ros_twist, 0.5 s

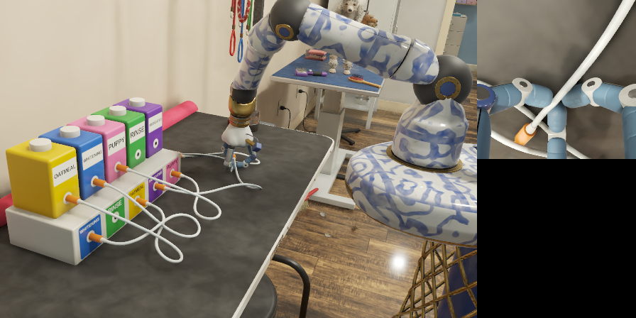R 457 -347 0, 4 -11 -99, 100 9 3, 9, tips 0 -13 133, 12 7 132, -9 6 134. Base. Camera 529 910 582, -6 -91 -40, -100 4 7

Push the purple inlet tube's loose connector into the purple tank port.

twist: {linear: {x: 0.000, y: 0.002, z: -0.002}, angular: {x: 0.00, y: 0.00, z: 0.00}}
gripper: {position: 0.000}
thumb: {thumb_x: 0.000, thumb_y: 0.010, thumb_z: -0.006}
index: {index_x: -0.012, index_y: -0.008, index_z: -0.010}
middle: {middle_x: 0.013, middle_y: -0.008, middle_z: -0.010}
cmd_vel: {linear: {x: 0.000, y: 0.000}, angular: {z: 0.000}}
